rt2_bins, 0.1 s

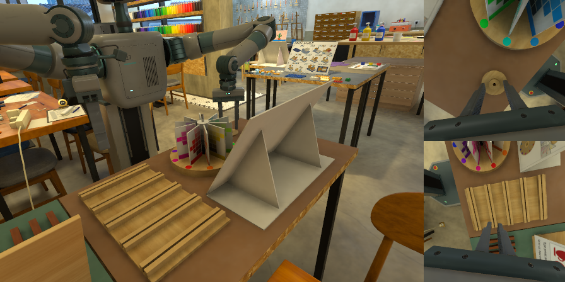R 515 -359 189, 0 0 -100, 95 -32 0, 18. L 441 194 32, 0 0 -100, -72 -70 0, 52. Base. Camera 1090 -546 431, -65 63 -43, 71 70 -6

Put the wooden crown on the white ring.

0 128 128 128 128 128 128 220 128 128 126 128 128 128 152 128 128 128
